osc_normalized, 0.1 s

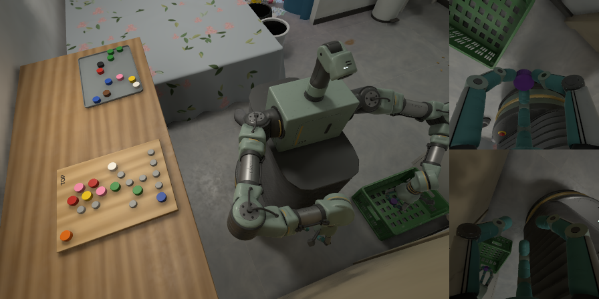R 407 -98 620, 0 0 -100, -100 -6 0, 41, tips 0 -29 146, 25 14 147, -24 14 147. L 360 403 405, 0 0 -100, 94 -35 0, 27, tips 0 21 146, 19 -11 146, -19 -11 146. Base. Camera 544 -452 1574, -52 11 -85, 28 96 -4

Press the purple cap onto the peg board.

[0.000, 0.000, 0.000, 0.000, 0.000, 0.000, 0.43, 0.000, 0.000, 0.000, 0.000, 0.000, 0.000, 0.000, 0.000, 0.000, 0.021, -0.055, 0.086, 0.000, -0.001, -0.110, 0.84, 0.000, 0.000, 0.000, 0.000, 0.000, 0.000, 0.000, 0.000, 0.000, 0.000, 0.000, 0.000]
